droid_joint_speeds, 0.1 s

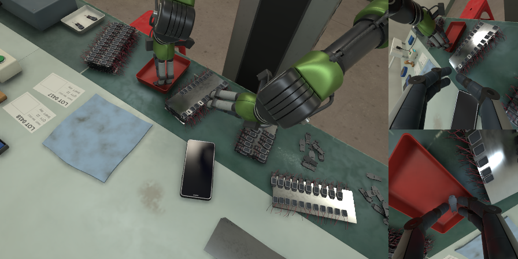R joints -28 -26 87 -19 -93 -21, 198 -206 29, 10 1 -99, 58 81 7, 15, tips 0 -17 146, 12 16 146, -12 16 147. L joints -18 -17 89 20 -91 -59, 254 8 121, -11 -79 -60, -47 57 -67, 7, tips 0 13 146, 12 -11 146, -12 -12 146. Torso joints 818. Camera 637 151 621, -49 -25 -84, -56 82 9

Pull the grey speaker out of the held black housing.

[0.02, 0.05, -0.10, -0.01, 0.06, 0.00, 0.88, 0.000, 0.000, 0.000, 0.000, 0.000, 0.000, 0.000, 0.000, 0.000, 0.00, 0.00, 0.00, 0.00, 0.00, 0.00, 0.94, 0.000, 0.000, 0.000, 0.000, 0.000, 0.000, 0.000, 0.000, 0.000, 0.000]
